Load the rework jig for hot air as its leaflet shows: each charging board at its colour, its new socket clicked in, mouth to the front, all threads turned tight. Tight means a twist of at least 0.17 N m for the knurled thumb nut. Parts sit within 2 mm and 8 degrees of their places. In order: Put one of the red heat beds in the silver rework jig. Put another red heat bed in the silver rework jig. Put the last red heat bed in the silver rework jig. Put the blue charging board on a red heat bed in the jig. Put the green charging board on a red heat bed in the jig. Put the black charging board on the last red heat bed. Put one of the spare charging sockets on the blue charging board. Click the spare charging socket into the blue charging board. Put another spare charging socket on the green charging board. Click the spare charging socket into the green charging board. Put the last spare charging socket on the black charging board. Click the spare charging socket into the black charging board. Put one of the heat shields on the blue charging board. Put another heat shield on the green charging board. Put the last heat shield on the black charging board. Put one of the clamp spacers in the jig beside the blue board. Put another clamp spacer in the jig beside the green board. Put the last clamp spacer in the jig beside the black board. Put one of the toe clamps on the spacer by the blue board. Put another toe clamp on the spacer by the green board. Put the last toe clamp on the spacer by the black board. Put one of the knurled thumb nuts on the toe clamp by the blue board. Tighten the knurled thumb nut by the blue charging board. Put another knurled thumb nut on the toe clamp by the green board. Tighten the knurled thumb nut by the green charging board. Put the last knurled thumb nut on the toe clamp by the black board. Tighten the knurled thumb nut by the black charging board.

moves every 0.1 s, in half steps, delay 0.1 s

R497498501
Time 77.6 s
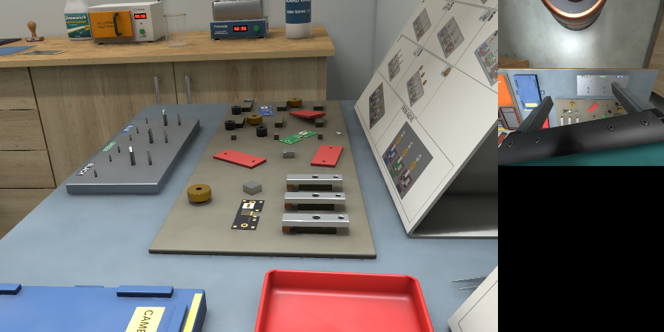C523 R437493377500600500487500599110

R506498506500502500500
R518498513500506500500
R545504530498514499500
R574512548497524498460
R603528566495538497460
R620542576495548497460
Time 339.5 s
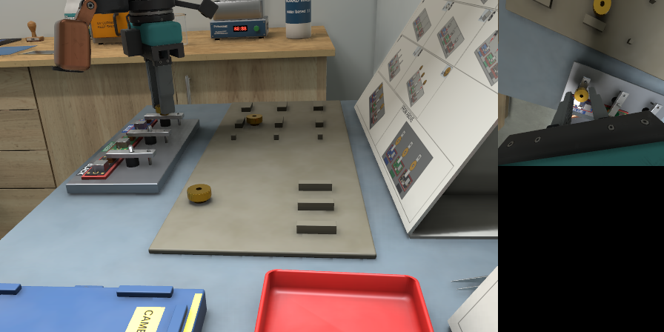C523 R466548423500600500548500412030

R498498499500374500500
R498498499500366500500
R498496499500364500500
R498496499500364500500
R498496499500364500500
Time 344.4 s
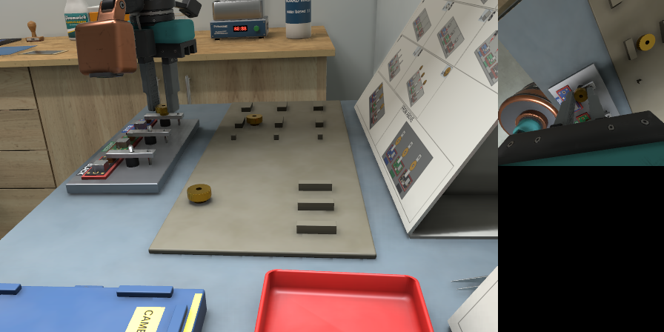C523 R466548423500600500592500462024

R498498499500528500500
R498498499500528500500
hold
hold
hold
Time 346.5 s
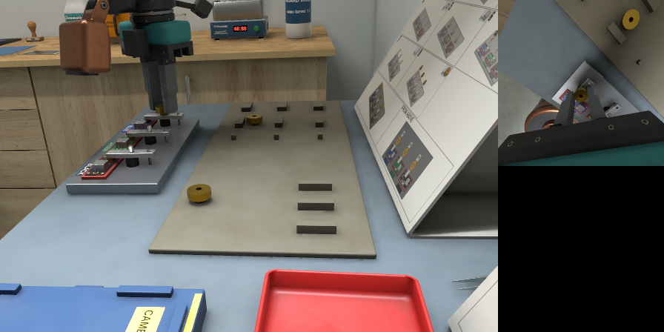C523 R466548423500600500573500432024

hold
hold
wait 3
R498498499500514500500
R498498499500526500500
R498498499500526500500
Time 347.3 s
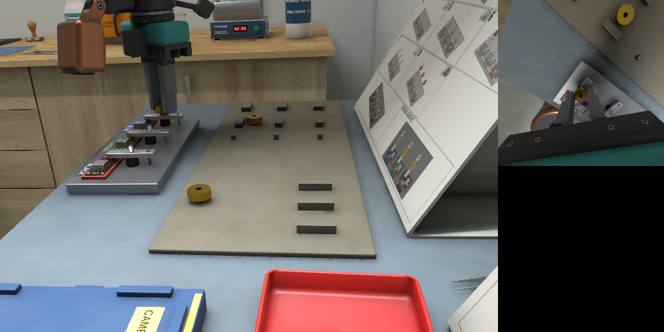C523 R466548423500600500568500427024

R500498500501516498500
hold
hold
hold
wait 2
R498496499500516500500
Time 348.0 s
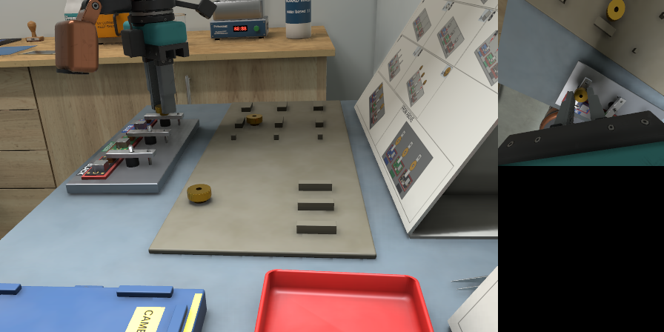C523 R466548423500600500561500421024

R498496499500528500500
R498496499500526500500
R498498499500516500500
hold
hold
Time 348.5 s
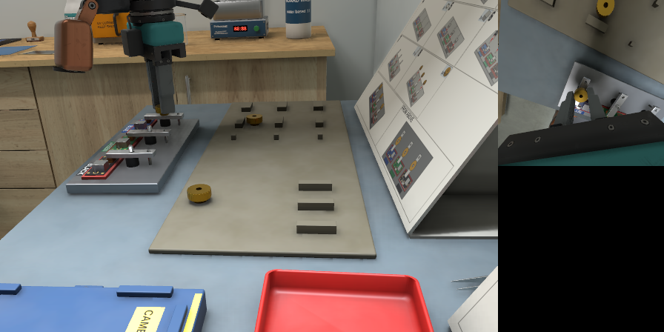C523 R466548423500600500551500414024

hold
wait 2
R498498499500502500510
R498498499500502500506
hold
hold
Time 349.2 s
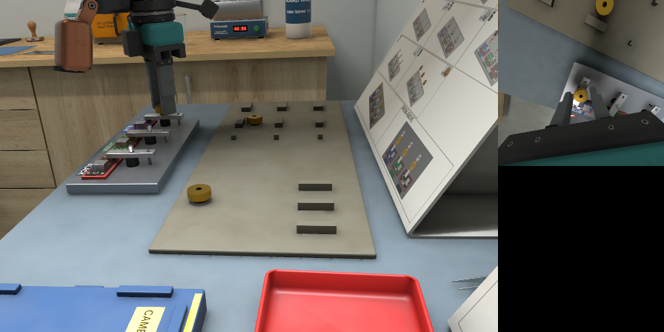C523 R466548423500600500550500413030

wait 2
R498486499
R500474500500496500500
R504468500500484500500
R512470500500466500500
R528480501500432500500
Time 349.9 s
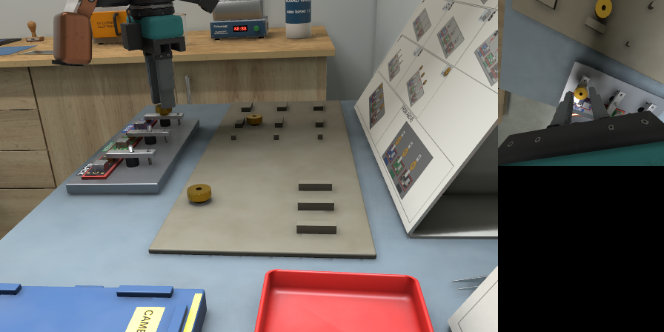C523 R466545423500600500552500414030

R542490500500402500503
R560496502501380498500
R569498502501370498500
R575498504501366498500
R578498503500364500500
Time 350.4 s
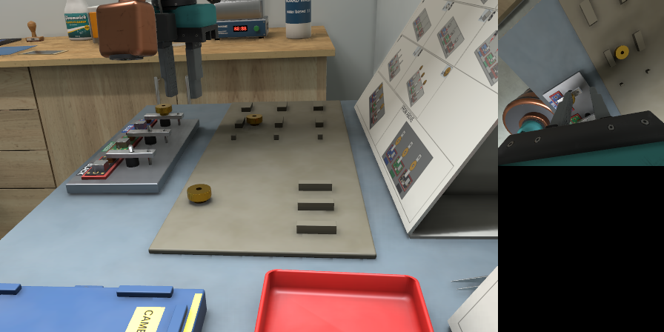C523 R476543424500600500594500466033

R579498502498366499500
R579498502499366497500
R574502501501366498500
R567508501501370498500
R553524502501386498500
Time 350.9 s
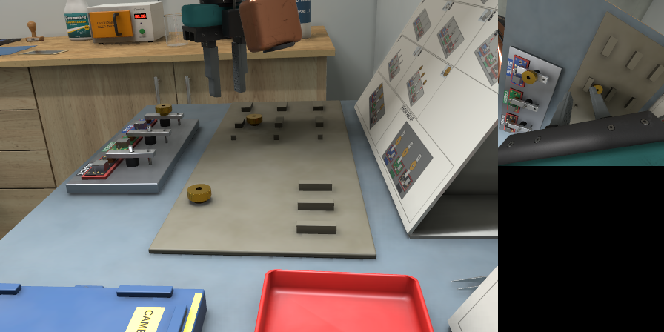C523 R493543424500600500580500561033

R537534501501410498500
R519534500501444498500
R510526499
R501514498
hold
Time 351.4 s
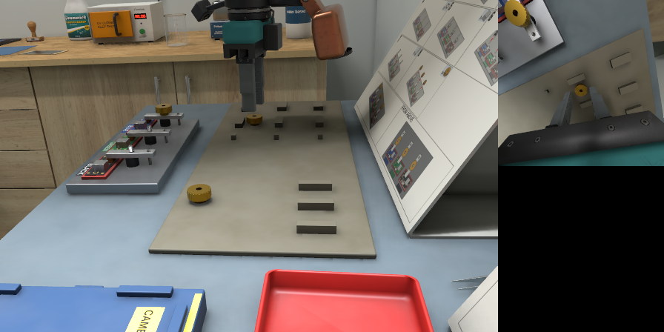C523 R501550425500600500530500595033

hold
hold
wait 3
R500500500500498500500
R500506500
R500514500
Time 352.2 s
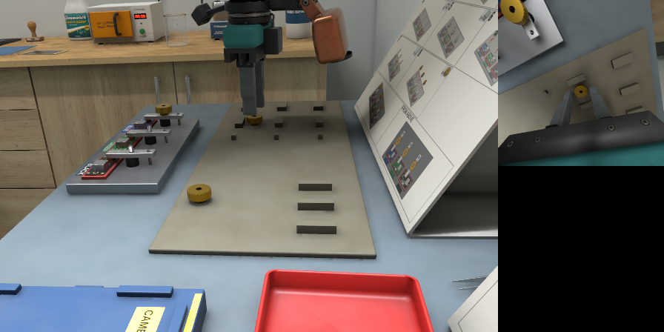C523 R501550425500600500530500595033

R498520499
R497518501
R497514501
hold
R498502499
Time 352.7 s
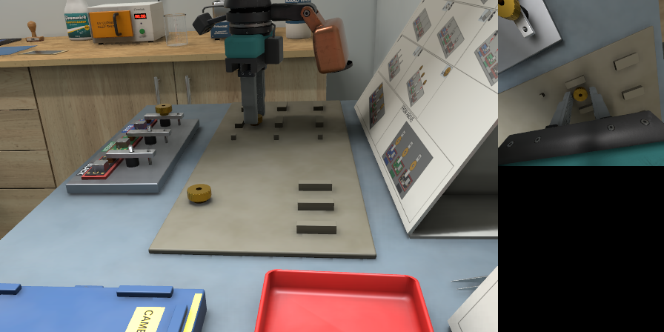C523 R501554425500600500529500596033

hold
R498498499500500500497
hold
R498496499500500500497
R498496499500500500497
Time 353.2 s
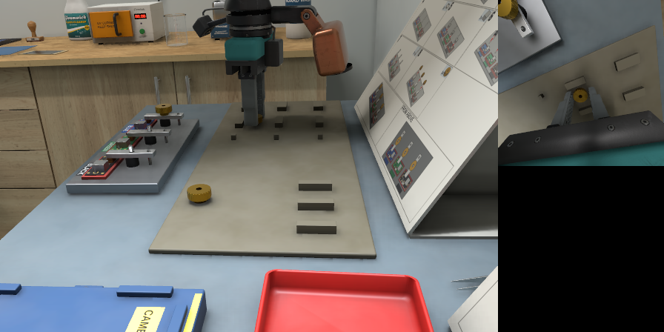C523 R501555425500600500529500596030

R498496499500500500497
R498498499500500500497
R498498499500500500497
hold
R498498499501500498497
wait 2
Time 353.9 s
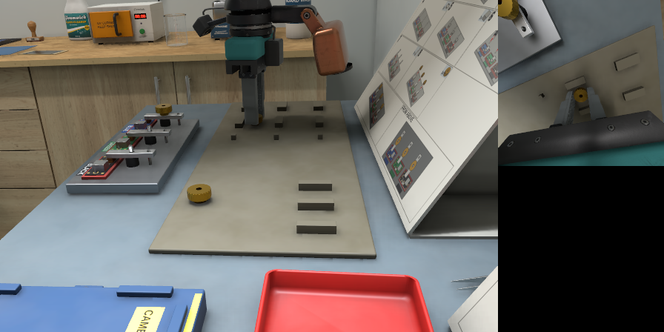C523 R501555425500600500529500596024

R498498499500500500497
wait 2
R497486498500496500496
R495472497500488500500
R490446494500462500505
R480430490500432500500
